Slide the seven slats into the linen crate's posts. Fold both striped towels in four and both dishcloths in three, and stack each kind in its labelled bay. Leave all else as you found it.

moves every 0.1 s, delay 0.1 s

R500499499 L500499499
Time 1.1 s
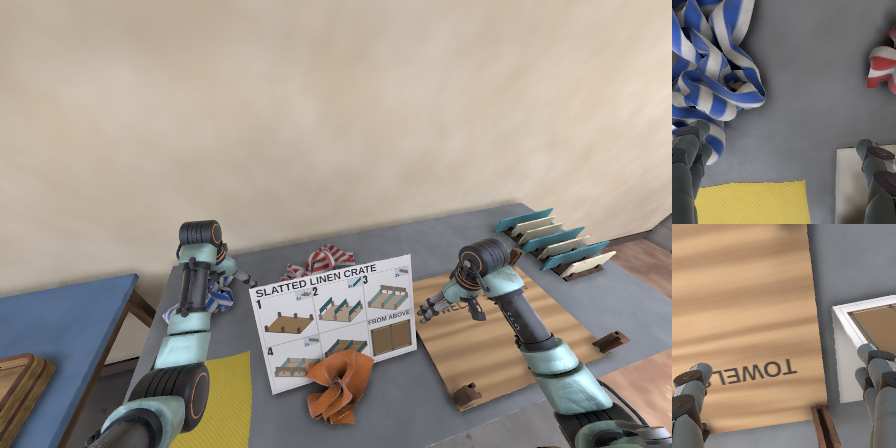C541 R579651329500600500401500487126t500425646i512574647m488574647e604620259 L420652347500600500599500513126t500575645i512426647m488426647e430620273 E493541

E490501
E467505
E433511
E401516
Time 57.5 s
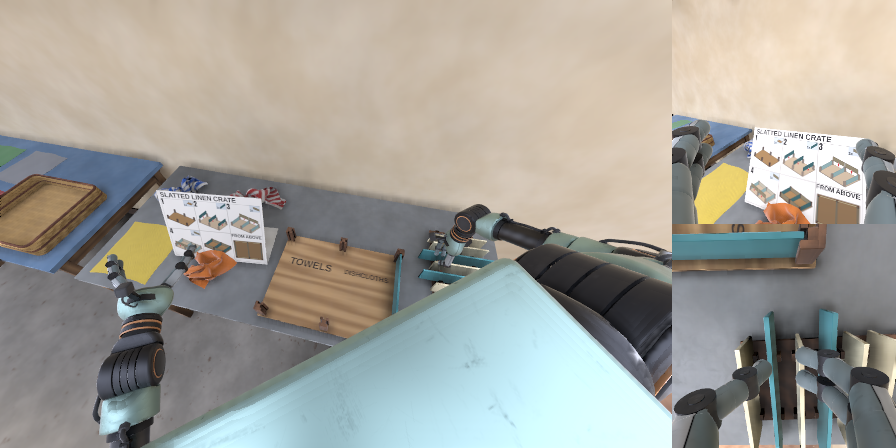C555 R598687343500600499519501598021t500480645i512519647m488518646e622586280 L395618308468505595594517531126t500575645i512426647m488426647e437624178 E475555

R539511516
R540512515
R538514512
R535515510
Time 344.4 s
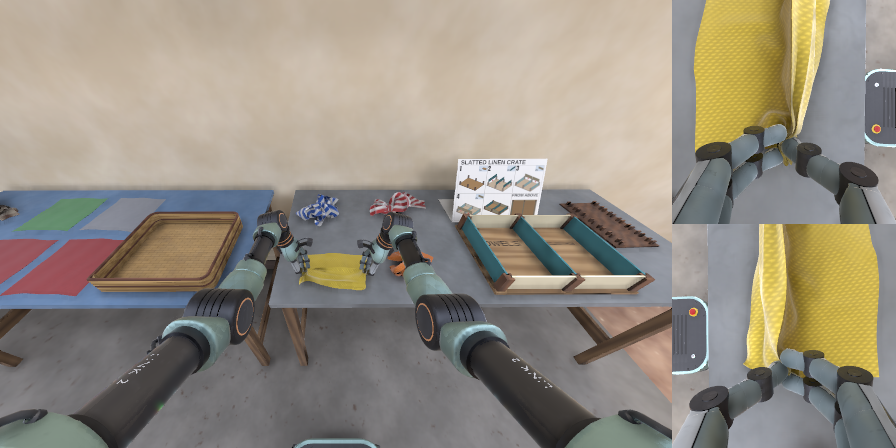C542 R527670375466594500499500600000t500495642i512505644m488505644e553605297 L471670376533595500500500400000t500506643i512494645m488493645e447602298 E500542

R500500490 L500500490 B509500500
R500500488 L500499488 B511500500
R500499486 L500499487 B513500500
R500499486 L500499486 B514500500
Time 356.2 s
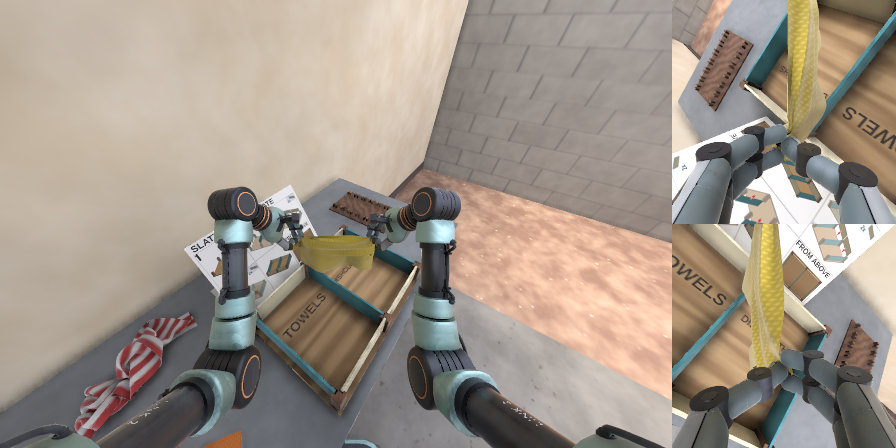C542 R527617365461581543500453588000t500495642i512505644m488504644e550621280 L472617365539581543500547412000t500506643i512494645m488493645e453621282 E500542

B528487469
B523489475
B516493482
B510496489
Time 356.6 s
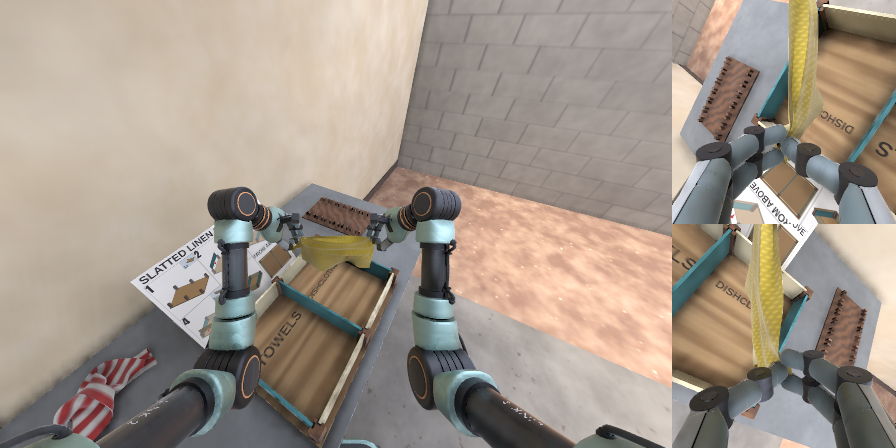C542 R527617365461581543500453588000t500495642i512505644m488504643e548621278 L472617365539581543500547412000t500506643i512494645m488493645e450621279 E500542

hold
hold
hold
hold
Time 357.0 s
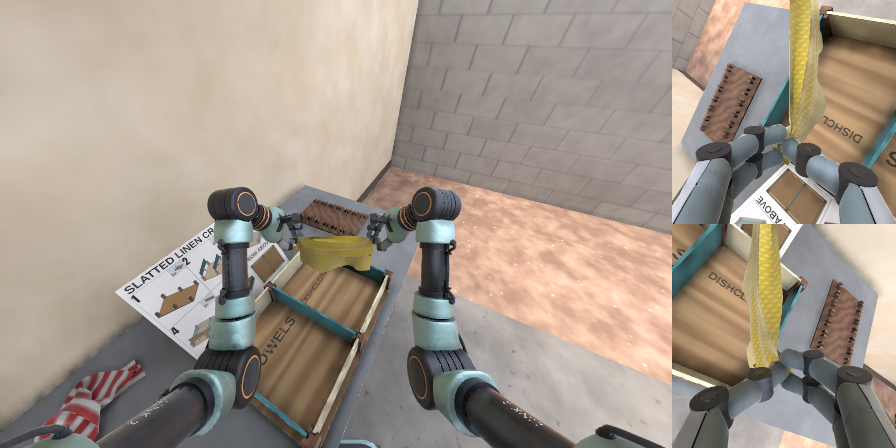C542 R527617365461581543500453588000t500495642i512505644m488504643e548621279 L472617365539581543500547412000t500506643i512494645m488493645e451621279 E500542

hold
hold
hold
hold
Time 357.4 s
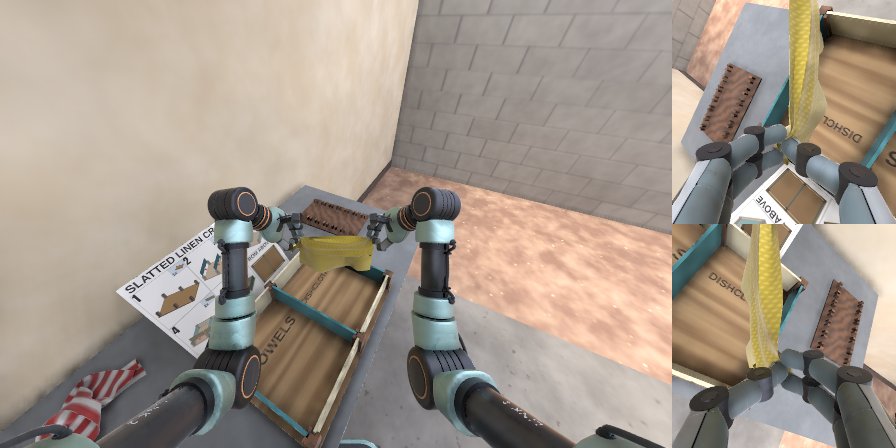C542 R527617365461581543500453588000t500495642i512505644m488504643e548621279 L472617365539581543500547412000t500506643i512494645m488493645e451621279 E500542

hold
E500507
E500520
E500528
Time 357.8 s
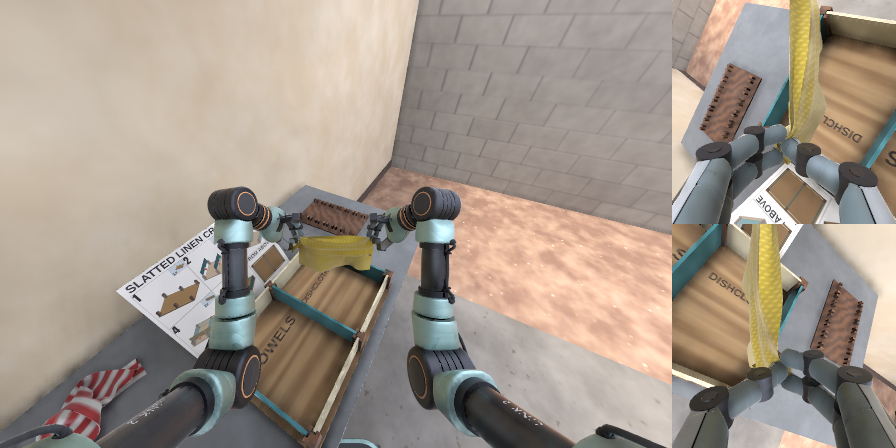C542 R527617365461581543500453588000t500495642i512505644m488504643e548621279 L472617365539581543500547412000t500506643i512494645m488493645e451621279 E500542

E500523
hold
hold
hold
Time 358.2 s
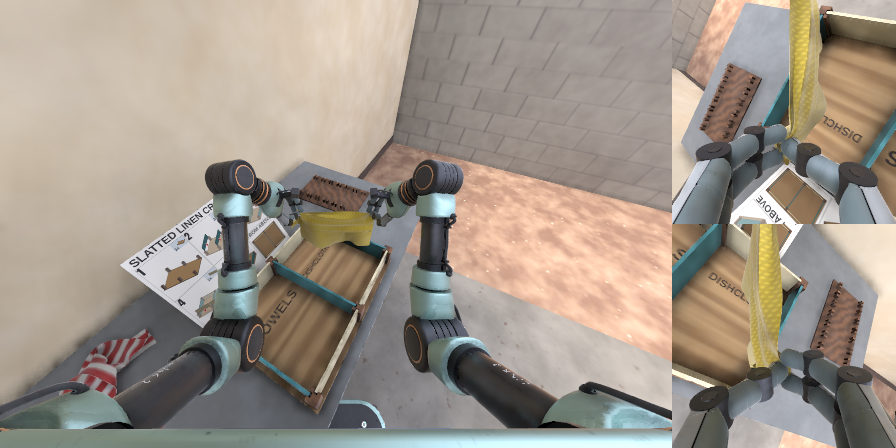C548 R527615366461581543500453588000t500495642i512505644m488504643e548619280 L472615366539581543500547412000t500506643i512494645m488493645e451619280 E500548

hold
hold
hold
hold
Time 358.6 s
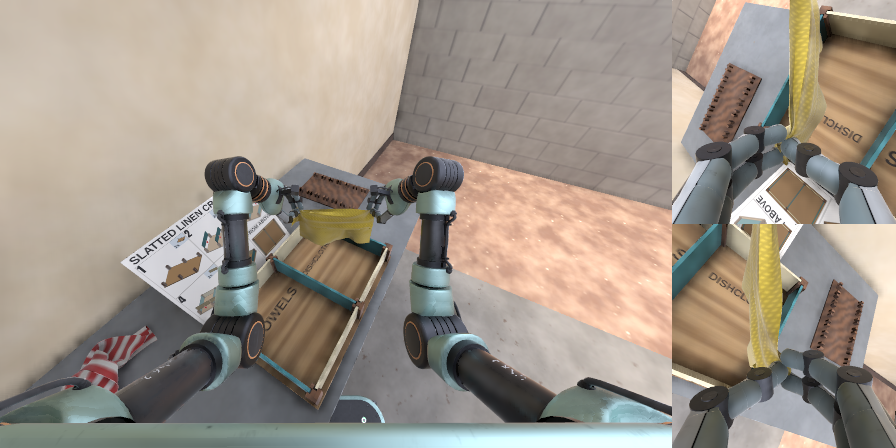C548 R527615366461581543500453588000t500495642i512505644m488504643e548619280 L472615366539581543500547412000t500506643i512494645m488493645e451619280 E500548

hold
hold
hold
hold
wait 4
